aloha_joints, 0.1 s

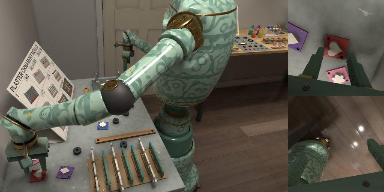R joints 7 5 22 102 134 135 109, 356 -384 -9, 0 0 -100, 0 -100 0, 110. L joints 60 58 -72 56 106 -83 -48, 479 535 44, 0 0 -100, 93 36 -1, 43. Torso joints 376. Base. Camera 109 925 679, 7 -81 -58, -99 -14 8
[1.053, 1.013, -1.260, 0.981, 1.849, -1.451, -0.840, 0.39, 0.125, 0.088, 0.383, 1.788, 2.338, 2.351, 1.899, 1.00, 0.376, 0.000, 0.000, 0.000]

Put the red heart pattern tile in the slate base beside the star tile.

[1.053, 1.011, -1.260, 0.978, 1.847, -1.449, -0.842, 0.39, 0.125, 0.088, 0.383, 1.788, 2.338, 2.351, 1.899, 1.00, 0.376, 0.000, 0.000, 0.000]
